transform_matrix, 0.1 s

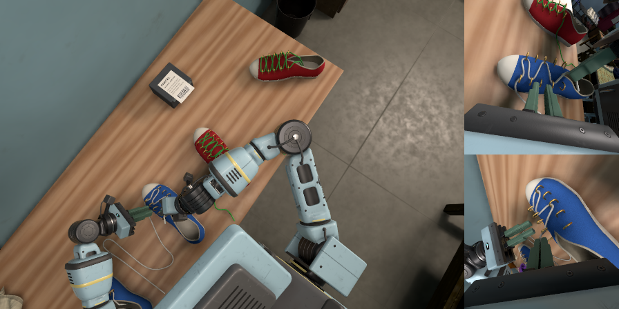R 521 -62 122, 38 51 -77, -61 -49 -62, 1. L 577 -24 87, -39 -64 -66, -90 11 42, 12. Base. Camera 350 -181 1175, 10 -16 -98, -80 -60 1
right matrix: 0.698 -0.610 0.376 0.521 -0.705 -0.491 0.511 -0.062 -0.127 -0.622 -0.773 0.122; gripper: 0.001
left matrix: 0.201 -0.900 -0.386 0.577 -0.758 0.107 -0.643 -0.024 0.621 0.422 -0.661 0.087; gripper: 0.012
base: 0.000 0.000 0.000

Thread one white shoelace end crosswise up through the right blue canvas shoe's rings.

right gripper: 0.000
left matrix: 0.203 -0.900 -0.386 0.575 -0.758 0.105 -0.644 -0.028 0.620 0.423 -0.661 0.081
